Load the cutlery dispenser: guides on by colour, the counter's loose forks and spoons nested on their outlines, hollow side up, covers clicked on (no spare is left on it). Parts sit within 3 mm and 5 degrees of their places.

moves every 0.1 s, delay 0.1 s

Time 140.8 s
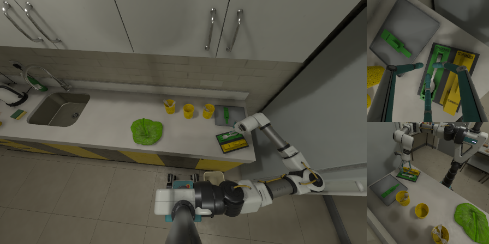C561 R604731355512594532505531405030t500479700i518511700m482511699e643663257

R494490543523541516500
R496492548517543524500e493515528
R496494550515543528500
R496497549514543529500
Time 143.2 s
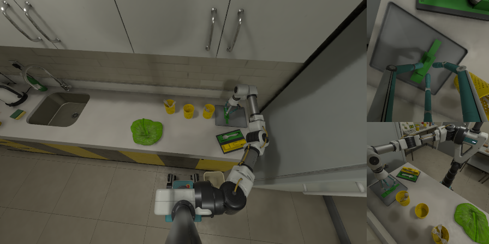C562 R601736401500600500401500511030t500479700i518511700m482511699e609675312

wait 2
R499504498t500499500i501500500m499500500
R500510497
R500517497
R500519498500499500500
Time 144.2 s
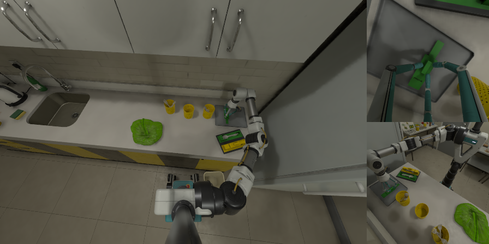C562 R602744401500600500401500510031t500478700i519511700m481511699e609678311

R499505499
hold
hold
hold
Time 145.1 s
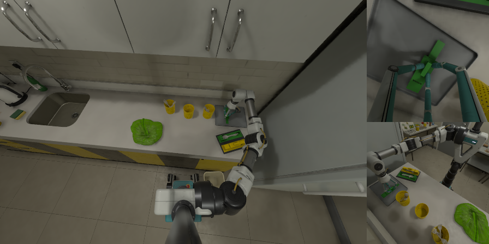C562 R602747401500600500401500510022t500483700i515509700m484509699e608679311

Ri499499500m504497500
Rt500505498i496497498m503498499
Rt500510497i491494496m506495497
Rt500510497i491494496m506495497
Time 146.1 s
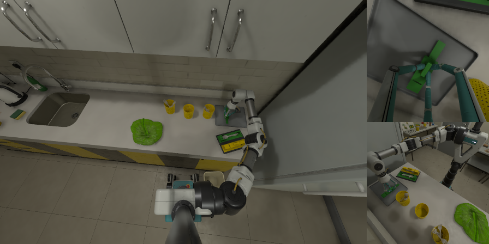C562 R602747401500600500401500510014t500485699i509507698m489507698e608679311

R499480498501500499500i497492498
R498468494509497497500
R498463488518493494500
R498466480526487489500
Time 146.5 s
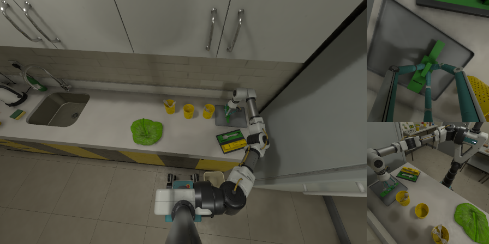C562 R602741400502600505400502509014t500485699i510507698m489507698e611678309

R498473475530484486500i498493498m503494498
R495480470529479482500
R494482464526473478500
R493483458518466474500t500509497i498493499m502493498
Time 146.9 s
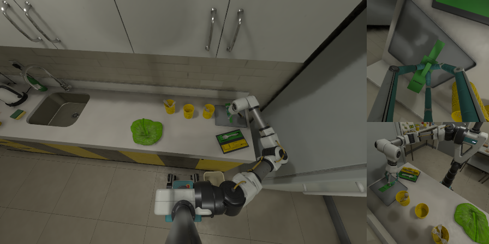C562 R602732395515590540402520492014t500485699i510507698m490507698e628678289

R494484453506461473500
R495486451495458472500
R497489451489458472500
R497493451486458472500
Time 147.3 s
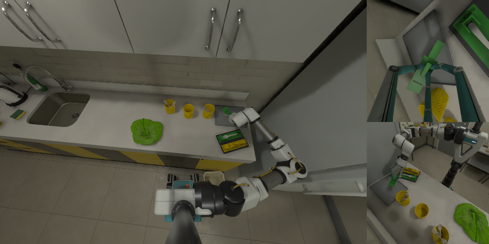C561 R601726381520581555426550454014t500484699i510506699m489507698e638671271

R498496451486458472500
R498498452484458474500
R499501454480458478500
R500503459474460486500m501493499
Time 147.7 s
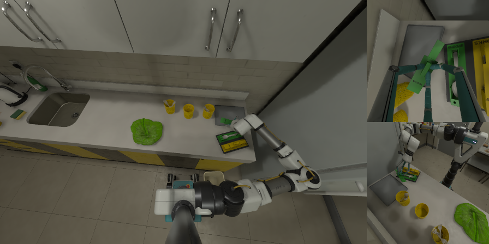C561 R601725364521583551476555420014t500484699i510506699m489507698e642664260

R501504468467464496500
R502506476463469505500
R502508484464474512500
R501511489471481513500
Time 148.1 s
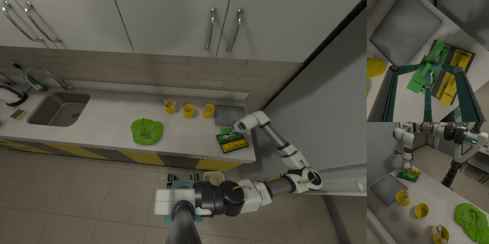C561 R601728352508597523516521404014t500484699i510506699m489506699e642663259

R500513493482489509500
R499512495491495504500
R499508497
hold
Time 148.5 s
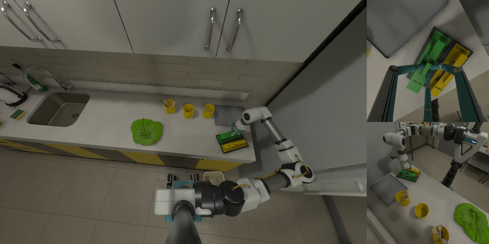C561 R600733348496600502528503404014t500484699i510506699m489506699e640668266

hold
hold
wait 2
R498500499
R498502499500501501500
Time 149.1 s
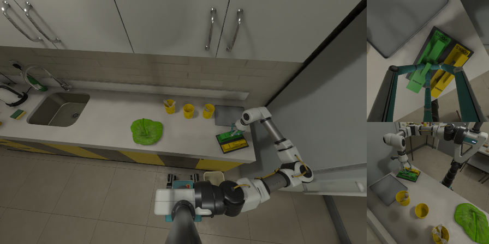C561 R601734348496600501528502404014t500484699i510506699m489506699e640668266

R498503498
R499504498
R499504499
R499504499
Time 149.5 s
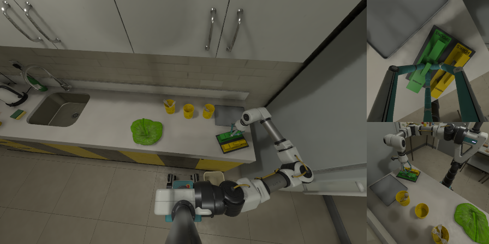C561 R600735348495600501527502404014t500484699i510506699m489506699e640668266

R499503500
hold
R501500499
R501499499
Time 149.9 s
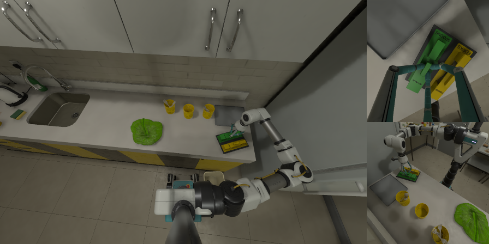C561 R600737348495600501527502404014t500484699i510506699m489506699e640669266

R502499500500500499500
R502499500
hold
R500499499501500498500i493496497m507496497
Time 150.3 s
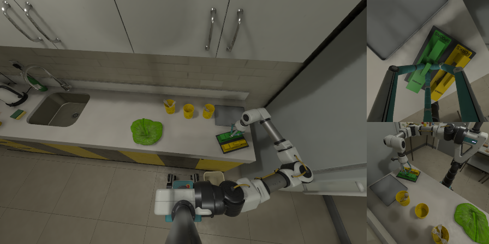C561 R601737348496600501527502404014t500484699i510506699m488506699e640669266

R499500499501500497500
R498500499501500497500i495495497
hold
Ri497493499m503494499
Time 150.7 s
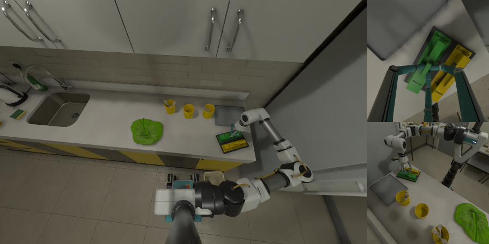C561 R601737348498600502527502404012t500485699i508507698m491507698e640669266

R500499499500500499500
hold
hold
hold
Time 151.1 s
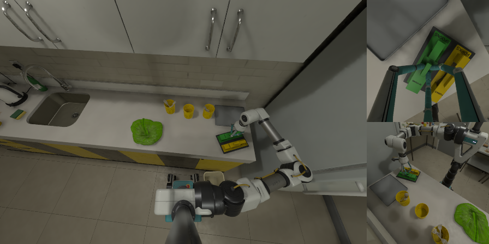C561 R602737348499600502527502404012t500485699i508507699m491507698e640669266

R499500499
R499502499
R500504499
R500506499i498493498m502494498
R500508499
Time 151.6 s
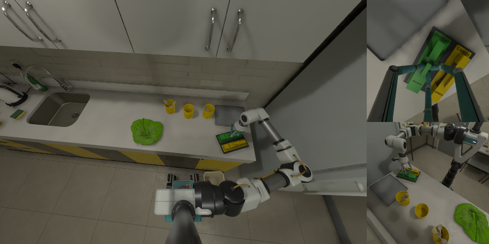C561 R602738348499600502527502404012t500485699i508507698m491507698e640669267

R500510499e501498498
R500512499
R500514499i495494498m505495498
R500516499
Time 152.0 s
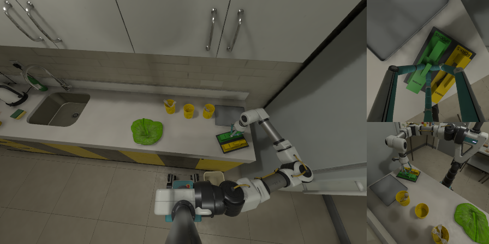C561 R602738349499600503527503404012t500485699i508507698m491507698e641668267

R500518498
R500519498
R500500501500500500500
R500500500499500500500
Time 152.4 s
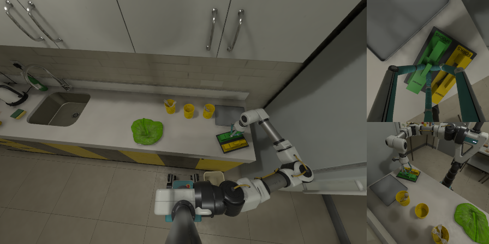C561 R603738350499600504527504404012t500486698i508508697m491508697e642668268

hold
R500501499
hold
hold
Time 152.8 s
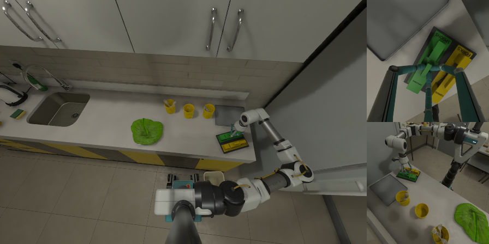C561 R602738349499600503527503404012t500486698i507508698m491508698e641668267

R500501499
R500500498499500499500
R500498498
R500497498
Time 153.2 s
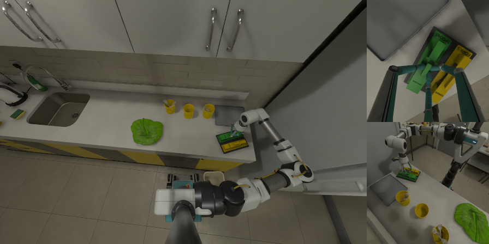C561 R602738349499600503527503404012t500485699i507508698m491508698e641668267

R500496498
hold
R500496499i497494498m502495499
hold
hold
R499498499
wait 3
R499498499
hold
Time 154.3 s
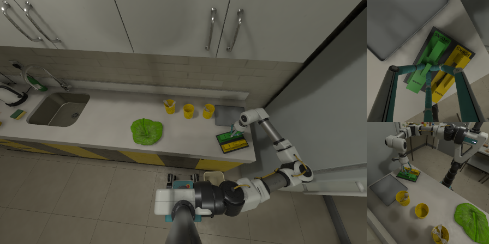C561 R601738348500600502527502404011t500485699i507507698m492507698e640668266

Ri498493498m502494498
hold
Rt500507498i498494499m501495499
Rt500503500i499498500m500498500
Rt500499500i500501500m499500500
Ri501501500m499501500
R499499499t500498500i502501500m498501500
Rt500498500i503501500m498501500
Rt500495500i506502500m495502500
Rt500490500i513505501m489505501
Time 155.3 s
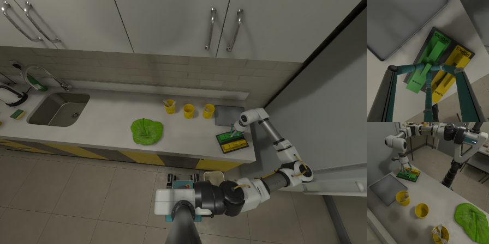C561 R601738348500600502527502404018t500481700i509509698m489509698e640668267

Rt500486500i517507501m484507501
Rt500483500i518508501m482508501
Rt500487500i515507501m485507501
Ri512506500
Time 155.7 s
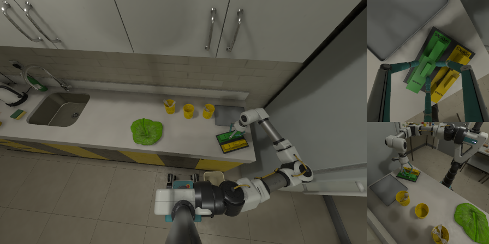C561 R601738348500600502527502404056t500463700i528517699m471517699e640668267

Ri506503500m494503500
Ri501501500
Ri499499500m496502500
hold
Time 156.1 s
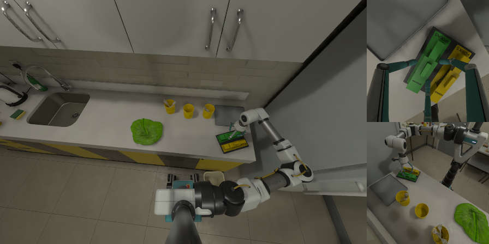C561 R601738348500600502527502404070t500459700i537522700m464521699e640668267

Rm500500501
Rm501499500
Rm502499500
hold
R499497499
R499491499
R500482499
R499470498503500499500
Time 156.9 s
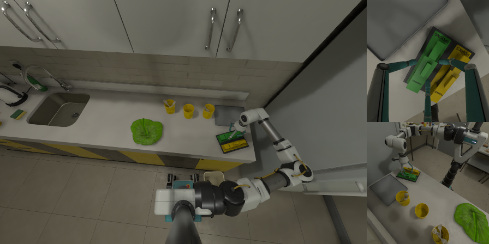C561 R601737348500600502527502404070t500459700i536521700m464521699e640668267

R499461497507500497500
R497457496514500494500
R496459494521500490500
R496463493525500488500
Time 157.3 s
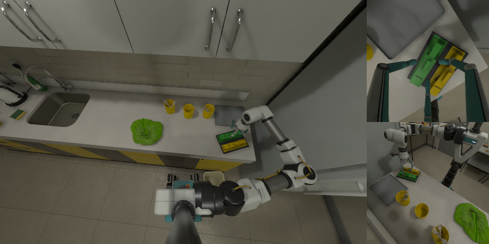C562 R601726348503600509527508404070t500459700i536521700m464521699e641665264

R496465493527500487500
R496467494525500488500
R496468495522500490500
R497472496516500493500
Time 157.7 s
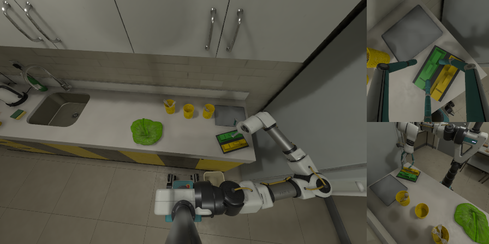C561 R602715349515592535530529409070t500459700i536521700m464521699e644658252

R498477497510500495500
R498486499
hold
R499497500
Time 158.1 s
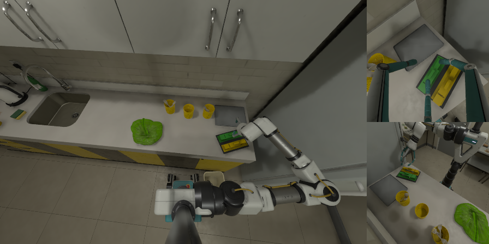C561 R602705349523582551533543416070t500459700i536521700m464521699e644655247

R499498499
hold
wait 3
R498499500
hold
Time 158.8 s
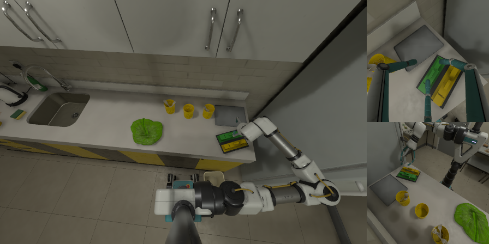C561 R602705349523582551533543416070t500459700i536521700m464521699e644655247

hold
hold
hold
hold
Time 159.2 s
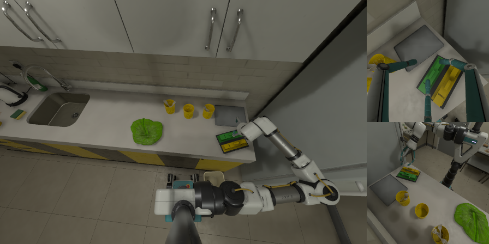C561 R602705349523582551533543416070t500459700i536521700m464521699e644655247

hold
hold
hold
hold
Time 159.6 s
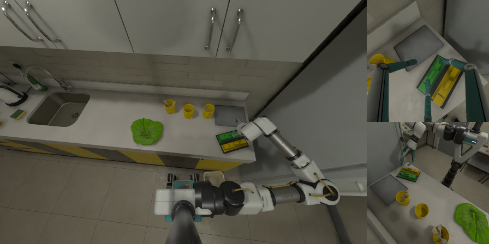C561 R602705349523583551533543416070t500459700i536521700m464521699e644655247

hold
hold
hold
hold
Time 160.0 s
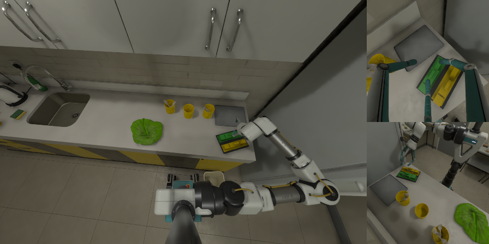C561 R602705349523583551533543416070t500459700i536521700m464521699e644655247

done
